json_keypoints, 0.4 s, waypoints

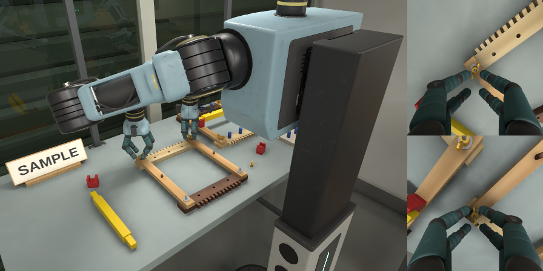R 458 -40 54, 1 0 -100, -68 73 0, 14, tips 19 -15 131, 19 15 131, -19 16 131, -19 -15 131. L 449 189 71, 0 -1 -100, -66 -75 0, 14, tips 19 15 131, 19 -15 131, -19 -15 131, -19 15 131. Base. Camera -341 589 641, 65 -57 -50, -65 -76 1
{"right": {"points": [457.0, -39.6, 174.5, 469.3, -52.0, 54.5, 446.0, -27.1, 54.4], "thumb": [18.6, -15.4, 131.4], "index": [18.6, 14.9, 131.4], "middle": [-18.6, 15.6, 131.4], "ring": [-18.6, -15.3, 131.4]}, "left": {"points": [448.2, 189.8, 190.9, 437.5, 176.0, 70.9, 460.1, 201.8, 70.8], "thumb": [18.7, 15.3, 131.4], "index": [18.6, -15.2, 130.8], "middle": [-18.6, -15.1, 130.8], "ring": [-18.6, 14.9, 130.9]}, "base": [0.0, 0.0, 0.000]}

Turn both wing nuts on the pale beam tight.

{"right": {"points": [452.3, -24.8, 192.5, 469.4, -23.7, 72.5, 435.3, -25.0, 72.5], "thumb": [18.6, -15.3, 131.5], "index": [18.6, 14.8, 131.5], "middle": [-18.6, 15.5, 131.4], "ring": [-18.6, -15.2, 131.5]}, "left": {"points": [444.0, 172.2, 190.9, 449.0, 155.2, 71.0, 439.7, 187.9, 70.8], "index": [18.6, -14.9, 130.7], "middle": [-18.6, -15.2, 130.7], "ring": [-18.6, 14.8, 130.0]}, "base": [-0.1, -0.1, 0.000]}
